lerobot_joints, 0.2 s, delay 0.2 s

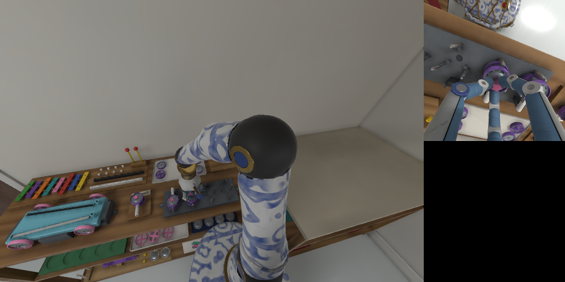R joints -8 11 19 128 -5 42 -50, 364 149 867, -1 1 -100, 17 99 0, 12, tips 0 -10 146, 14 8 146, -13 8 146. Torso joints 452. Base. Camera 21 132 1484, 73 -17 -66, -22 -98 0
{"j1.pos": -7.7, "j2.pos": 11.4, "j3.pos": 19.4, "j4.pos": 127.7, "j5.pos": -4.9, "j6.pos": 42.0, "j7.pos": -50.0, "grip.pos": 8, "thumb_x.pos": 0.0, "thumb_y.pos": -10.0, "thumb_z.pos": 146.4, "index_x.pos": 14.1, "index_y.pos": 7.7, "index_z.pos": 146.2, "middle_x.pos": -13.3, "middle_y.pos": 7.7, "middle_z.pos": 146.2, "t1.pos": 452.1, "forward.pos": 0.0, "left.pos": 0.0, "turn_left.pos": 0.0}

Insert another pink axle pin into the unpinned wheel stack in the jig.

{"j1.pos": -7.8, "j2.pos": 11.5, "j3.pos": 19.4, "j4.pos": 127.8, "j5.pos": -5.0, "j6.pos": 41.8, "j7.pos": -49.8, "grip.pos": 13, "thumb_x.pos": 0.0, "thumb_y.pos": -14.0, "thumb_z.pos": 146.4, "index_x.pos": 17.3, "index_y.pos": 9.3, "index_z.pos": 146.4, "middle_x.pos": -16.6, "middle_y.pos": 9.2, "middle_z.pos": 146.4, "t1.pos": 452.1, "forward.pos": 0.1, "left.pos": 0.1, "turn_left.pos": 0.0}
